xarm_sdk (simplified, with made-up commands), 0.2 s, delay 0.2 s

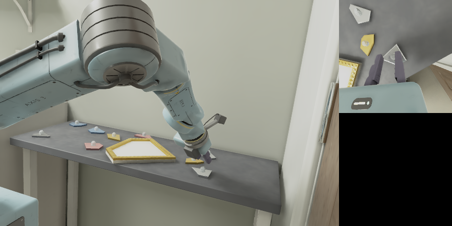R 476 -430 52, 59 -26 -76, -41 -91 0, 28. Camera -265 -555 329, 93 31 -20, 34 -94 9
arm.set_servo_cartesian([475.7, -429.8, 52.1, -179.9, -40.6, -24.2])
arm.set_gripper_position(329)

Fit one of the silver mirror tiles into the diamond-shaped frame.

arm.set_servo_cartesian([475.3, -430.6, 37.4, -179.9, -41.1, -24.2])
